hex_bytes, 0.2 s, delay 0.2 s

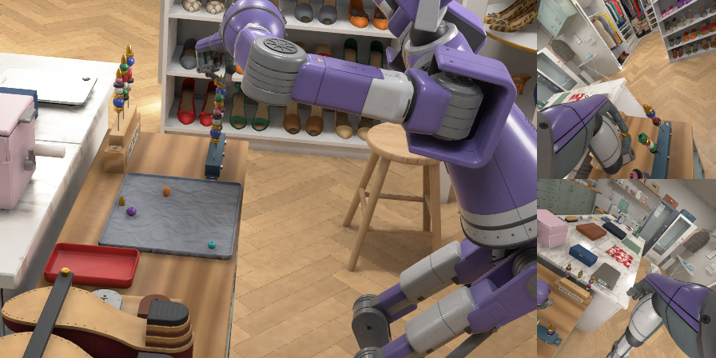R -40 459 1972, 0 100 0, -100 0 7, 96, tips 15 -12 123, 21 106 124, 4 106 125, -13 107 122. L -51 695 1770, -1 100 2, 67 2 -74, 1, tips 18 -35 106, 19 -57 108, 7 -45 63, -10 -43 55. Base. Camera 879, 4 46 89, 100 -9 0

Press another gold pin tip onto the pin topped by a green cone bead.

8008008008008008000008008008008008008008008008008008008008047F8844800800800FEE800800800800800800800800800800800800800800800
